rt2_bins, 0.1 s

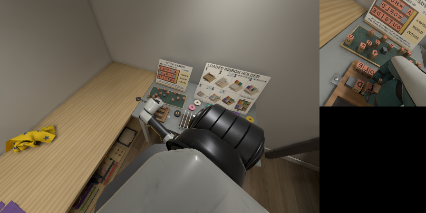R 395 -345 54, 13 5 -99, 38 -92 0, 6, tips 15 32 124, 16 61 126, 7 45 62, -10 42 56, -22 42 51. Base. Head -44 55. Camera 42 -54 737, 41 -40 -82, -70 -71 0

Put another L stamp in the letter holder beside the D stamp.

0 129 128 128 128 128 128 255 128 128 128 128 128 128 128 128 128 128 128 128 128 128 128 128 128 128 128 128
